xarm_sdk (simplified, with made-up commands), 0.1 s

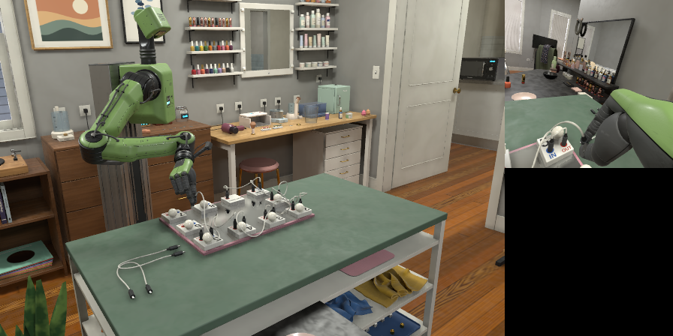R 379 -512 965, 36 -33 -88, -12 -95 30, 0, tips 14 35 124, 16 57 126, 7 44 66, -10 42 59. Base. Camera 769 -1617 1415, -17 94 -29, 98 17 -2
arm.set_servo_cartesian([379.5, -512.2, 965.2, 160.9, -22.1, 0.1])
arm.set_gripper_position(4)
arm.move_thumb(13.9, 35.1, 124.4)
arm.move_index(15.7, 57.3, 126.4)
arm.move_middle(6.6, 43.8, 65.9)
arm.move_ring(-9.8, 41.8, 58.5)
base.move(0.0, 0.0, 0.0)

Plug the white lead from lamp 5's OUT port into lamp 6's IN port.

arm.set_servo_cartesian([375.2, -501.0, 957.7, 166.3, -28.2, -8.5])
arm.set_gripper_position(0)
arm.move_thumb(14.8, 42.5, 122.0)
arm.move_index(16.8, 49.2, 124.0)
arm.move_middle(6.6, 44.3, 65.6)
arm.move_ring(-9.8, 41.7, 58.6)
